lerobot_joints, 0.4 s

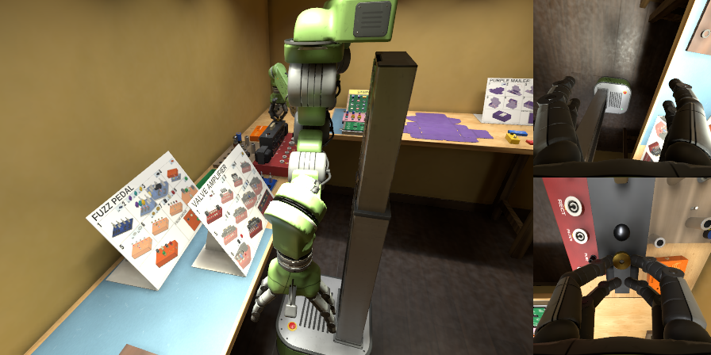R joints 52 18 36 63 113 154 61, 384 -600 186, 0 -3 -100, 100 1 0, 20, tips 18 -18 147, 18 18 146, -18 11 144, -18 -9 144. L joints 96 -28 89 54 117 151 -152, 45 573 204, 0 0 -100, 99 12 0, 126, tips 18 74 147, 18 -74 147, -18 -74 147, -18 74 147. Torso joints 837. Base. Camera -24 904 722, 27 -81 -51, -96 -29 -4
{"right_j1.pos": 52.4, "right_j2.pos": 17.7, "right_j3.pos": 36.3, "right_j4.pos": 62.7, "right_j5.pos": 113.2, "right_j6.pos": 154.4, "right_j7.pos": 61.2, "right_grip.pos": 16, "right_thumb_x.pos": 18.1, "right_thumb_y.pos": -17.8, "right_thumb_z.pos": 146.7, "right_index_x.pos": 18.4, "right_index_y.pos": 17.9, "right_index_z.pos": 146.3, "right_middle_x.pos": -18.4, "right_middle_y.pos": 10.6, "right_middle_z.pos": 144.2, "right_ring_x.pos": -18.4, "right_ring_y.pos": -8.8, "right_ring_z.pos": 144.4, "left_j1.pos": 95.6, "left_j2.pos": -28.3, "left_j3.pos": 88.7, "left_j4.pos": 53.9, "left_j5.pos": 117.1, "left_j6.pos": 151.4, "left_j7.pos": -151.9, "left_grip.pos": 100, "left_thumb_x.pos": 18.4, "left_thumb_y.pos": 74.0, "left_thumb_z.pos": 146.6, "left_index_x.pos": 18.4, "left_index_y.pos": -74.1, "left_index_z.pos": 146.5, "left_middle_x.pos": -18.4, "left_middle_y.pos": -74.1, "left_middle_z.pos": 146.5, "left_ring_x.pos": -18.4, "left_ring_y.pos": 74.1, "left_ring_z.pos": 146.5, "t1.pos": 836.8, "forward.pos": 0.0, "left.pos": 0.0, "turn_left.pos": 0.0}

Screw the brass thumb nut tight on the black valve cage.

{"right_j1.pos": 52.8, "right_j2.pos": 17.4, "right_j3.pos": 33.4, "right_j4.pos": 67.5, "right_j5.pos": 102.1, "right_j6.pos": 165.6, "right_j7.pos": 103.2, "right_grip.pos": 4, "right_thumb_x.pos": 18.1, "right_thumb_y.pos": -14.8, "right_thumb_z.pos": 145.7, "right_index_x.pos": 18.4, "right_index_y.pos": 15.8, "right_index_z.pos": 145.2, "right_middle_x.pos": -18.4, "right_middle_y.pos": 13.9, "right_middle_z.pos": 145.0, "right_ring_x.pos": -18.4, "right_ring_y.pos": -12.3, "right_ring_z.pos": 145.2, "left_j1.pos": 95.5, "left_j2.pos": -28.3, "left_j3.pos": 88.7, "left_j4.pos": 53.9, "left_j5.pos": 117.1, "left_j6.pos": 151.5, "left_j7.pos": -151.8, "left_grip.pos": 100, "left_thumb_x.pos": 18.4, "left_thumb_y.pos": 74.0, "left_thumb_z.pos": 146.6, "left_index_x.pos": 18.4, "left_index_y.pos": -74.1, "left_index_z.pos": 146.5, "left_middle_x.pos": -18.4, "left_middle_y.pos": -74.1, "left_middle_z.pos": 146.5, "left_ring_x.pos": -18.4, "left_ring_y.pos": 74.1, "left_ring_z.pos": 146.5, "t1.pos": 836.8, "forward.pos": 0.0, "left.pos": 0.0, "turn_left.pos": 0.0}
